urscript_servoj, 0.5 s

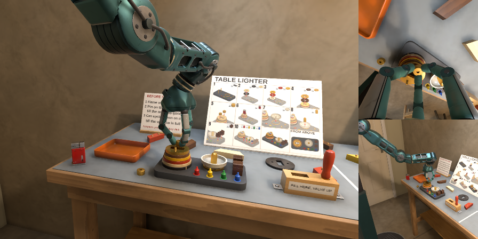R joints 39 39 50 33 -105 65, 481 -264 87, 0 -7 -100, -19 -98 7, 16, tips 0 -18 152, 14 8 151, -14 8 151. Torso joints 832. Base. Camera -139 -226 300, 97 -5 -24, -5 -100 4
servoj([0.6857, 0.6725, 0.8808, 0.5705, -1.8328, 1.1415])
rq_move(227)
set_thumb([0.000, -0.018, 0.152])
set_index([0.014, 0.008, 0.151])
set_middle([-0.014, 0.008, 0.151])
set_torso([0.832])
set_base([0.000, 0.000, 0.0000])

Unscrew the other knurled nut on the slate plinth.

servoj([0.5843, 0.8600, 0.5085, 0.0088, -1.9884, 0.0098])
rq_move(253)
set_thumb([0.000, -0.007, 0.147])
set_index([0.001, 0.001, 0.144])
set_middle([-0.001, 0.000, 0.145])
